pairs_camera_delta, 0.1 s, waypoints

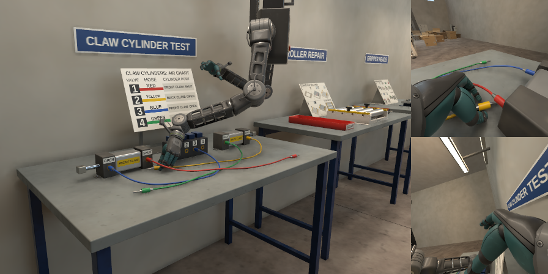R 43 -355 1719, 11 60 -80, -71 -51 -48, 96, tips 15 -12 123, 21 106 124, 4 106 125, -13 107 122. L -189 122 1308, -52 86 2, -31 -20 93, 16, tips 15 -25 124, 15 -68 126, 6 -44 74, -10 -40 66. Base. Camera 413, 1 -98 -21

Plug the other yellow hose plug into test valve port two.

R: position x=+0 y=+0 z=+1 thumb thumb_x=+0 thumb_y=+0 thumb_z=+0 index index_x=+0 index_y=+0 index_z=+0 middle middle_x=+0 middle_y=+0 middle_z=+0 ring ring_x=+0 ring_y=+0 ring_z=+0 | L: position x=+1 y=+2 z=+2 rotation rx=+0.1 ry=+0.0 rz=+0.0 grip=-1 thumb thumb_x=+0 thumb_y=-2 thumb_z=+0 index index_x=+0 index_y=+3 index_z=+0 middle middle_x=+0 middle_y=+0 middle_z=+0 ring ring_x=+0 ring_y=+0 ring_z=+0 | base forward=+0 left=+0 turn_left=+0.0
